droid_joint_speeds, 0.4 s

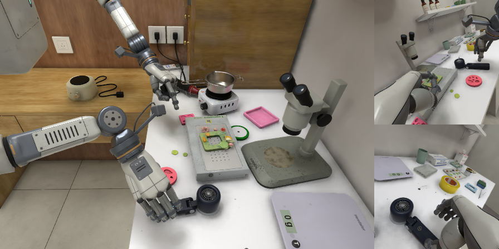R joints -11 22 -23 106 151 78 -74, 370 -252 826, 29 3 -96, 38 -92 8, 55, tips 15 11 124, 21 81 125, 4 82 125, -12 82 122, -28 84 109. L joints 50 54 -99 98 30 1 48, 384 67 873, -1 -43 -90, -75 60 -28, 0, tips 33 -78 94, 29 -110 122, 5 -40 64, -10 -38 59, -22 -38 54. Torso joints 687. Camera 355 -573 1310, 13 76 -63, 99 -15 2

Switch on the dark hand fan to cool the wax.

[-0.54, 0.35, 0.29, 0.68, 0.18, 0.11, -0.03, 0.43, 0.000, 0.000, 0.000, 0.000, 0.000, 0.000, 0.000, 0.000, 0.000, 0.000, 0.000, 0.000, 0.000, 0.000, 0.000, 0.01, 0.00, -0.01, 0.00, 0.00, 0.00, 0.00, 1.00, 0.000, 0.000, 0.000, 0.000, 0.000, 0.000, 0.000, 0.000, 0.000, 0.000, 0.000, 0.000, 0.000, 0.000, 0.000, 0.000]
